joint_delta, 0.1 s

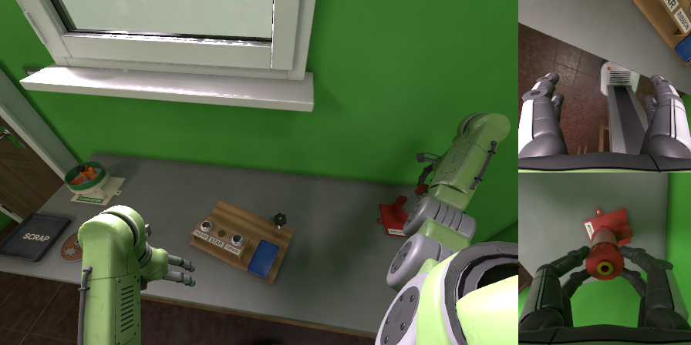R joints 53 54 3 55 120 147 104, 442 -669 212, 0 0 -100, 81 -59 0, 39, tips 19 -27 146, 18 28 146, -18 28 146, -18 -27 146. L joints -3 -62 96 84 107 163 -160, 343 181 202, 0 0 -100, 0 -100 0, 126, tips 18 74 147, 18 -74 147, -18 -74 147, -18 74 147. Torso joints 795. Base. Camera 110 -19 802, 67 -15 -73, -22 -98 0

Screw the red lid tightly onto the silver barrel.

R499514470518496502782485t499516494i501479492m502477492r502521492 L499500500500499500501500 B500500500
